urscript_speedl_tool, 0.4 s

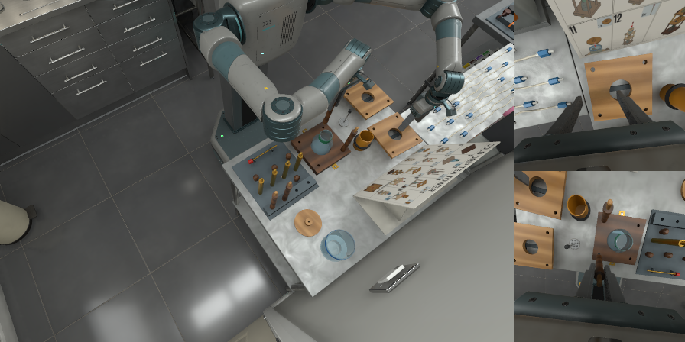R 312 912 667, -1 100 0, -83 0 -56, 21. L 676 1029 662, 0 100 0, -87 0 -49, 83. Base. Camera 1901, 2 92 39, 100 -2 0

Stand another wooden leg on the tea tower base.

speedl(in_tool([0.000, -0.001, 0.019, 0.00, 0.00, 0.00]), a=5) # right
rq_move(231) # right
speedl(in_tool([0.000, 0.000, 0.000, 0.00, 0.00, 0.00]), a=5) # left
rq_move(91) # left
set_base([0.000, 0.000, 0.000])
